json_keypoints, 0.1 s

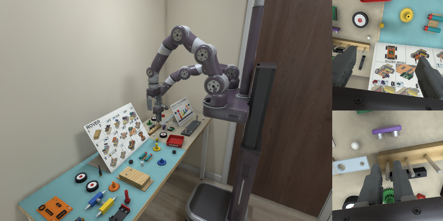R 556 -26 68, 0 -1 -100, 0 100 -1, 20. L 453 186 288, 0 0 -100, 0 100 0, 94. Base. Camera -136 1054 684, 46 -80 -38, -87 -49 -1
{"right": {"points": [556.7, -25.1, 188.2, 556.3, -45.7, 68.3, 556.3, -5.7, 68.1]}, "left": {"points": [453.0, 186.4, 407.7, 452.8, 243.4, 287.6, 452.8, 129.4, 287.7]}, "base": [0.0, 0.0, 0.000]}

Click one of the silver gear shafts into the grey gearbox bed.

{"right": {"points": [556.3, -24.5, 186.2, 556.2, -45.0, 66.2, 556.3, -5.0, 66.1]}, "left": {"points": [452.9, 186.4, 407.7, 452.6, 243.4, 287.7, 452.6, 129.4, 287.7]}, "base": [0.1, 0.0, 0.000]}
